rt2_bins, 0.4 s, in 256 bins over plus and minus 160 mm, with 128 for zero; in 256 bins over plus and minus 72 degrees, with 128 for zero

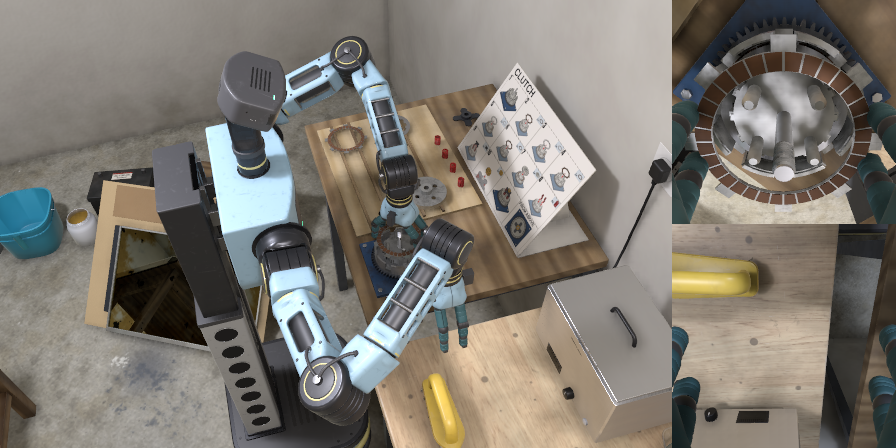R 340 -360 252, 0 0 -100, 0 100 0, 112, tips 19 -66 131, 19 66 131, -19 66 131, -19 -66 131. L 352 -41 108, 0 0 -100, 71 -71 0, 100, tips 19 57 131, 19 -59 132, -19 -59 132, -19 58 132. Base. Camera 70 -996 1335, 9 64 -76, 97 -23 -8

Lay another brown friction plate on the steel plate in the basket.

0 128 128 128 128 128 128 0 128 128 128 128 128 128 128 128 128 128 128 128 128 129 115 128 128 128 62 128 128 128 128 128 128 128 128 128 128 128 128 128 128 128
